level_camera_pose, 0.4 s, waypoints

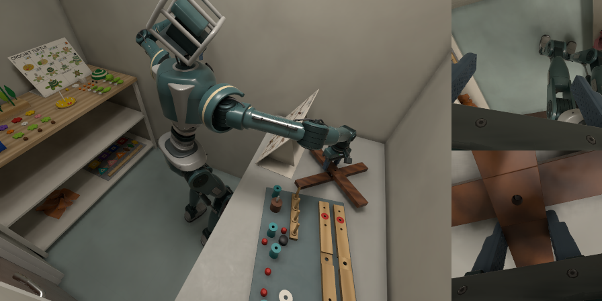R 502 823 700, 0 100 -1, -96 0 -29, 43. L -177 514 1283, 0 100 1, 60 1 -80, 110. Base. Camera 865, 0 71 70, 100 0 0
R626706425500600499404500471043 L456629571500600501560501420110 B500500500

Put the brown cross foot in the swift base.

R625706425500600499404500471034
